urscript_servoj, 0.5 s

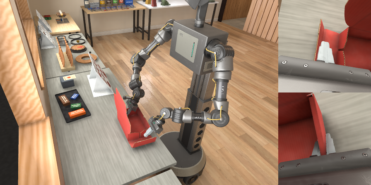R joints 41 19 -86 78 -28 -59 114, 522 -121 26, 48 -5 -88, -9 -100 0, 9. L joints 13 32 -39 102 -19 -56 61, 530 224 119, 62 -11 -78, -13 -99 4, 0. Torso joints 925. Base. Camera 1019 1047 1125, -38 -73 -57, -90 45 3
servoj([0.7209, 0.3315, -1.4973, 1.3550, -0.4850, -1.0341, 1.9936]) # right
rq_move(234) # right
servoj([0.2317, 0.5573, -0.6824, 1.7749, -0.3276, -0.9765, 1.0597]) # left
rq_move(255) # left
set_torso([0.925])
set_base([0.000, 0.000, 0.0000])

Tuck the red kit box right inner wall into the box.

servoj([0.7279, 0.3231, -1.5829, 1.3263, -0.3680, -1.0267, 1.9732]) # right
rq_move(255) # right
servoj([0.2528, 0.6341, -0.5038, 1.5261, -0.6557, -0.4823, 1.2522]) # left
set_torso([0.924])
set_base([0.000, 0.000, 0.0001])
